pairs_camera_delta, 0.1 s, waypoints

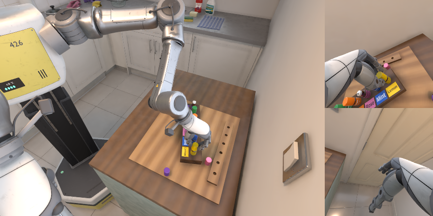R -189 197 326, 0 68 73, 64 56 -52, 104, tips 9 -10 133, 25 112 135, 7 113 135, -11 113 131. L 132 148 674, -1 67 74, -98 -14 11, 19, tips 15 -32 135, 26 -67 135, 7 -66 136, -11 -47 60. Base. Camera 699, 0 -68 -73

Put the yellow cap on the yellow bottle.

R: position x=-1 y=+0 z=+0 rotation rx=+0.0 ry=+0.1 rz=-0.1 | L: position x=+4 y=-9 z=-10 grip=+11 thumb thumb_x=-1 thumb_y=+6 thumb_z=-1 index index_x=+0 index_y=-7 index_z=+0 middle middle_x=+0 middle_y=-9 middle_z=-1 ring ring_x=+0 ring_y=+1 ring_z=+3 | base forward=+0 left=+0 turn_left=+0.0
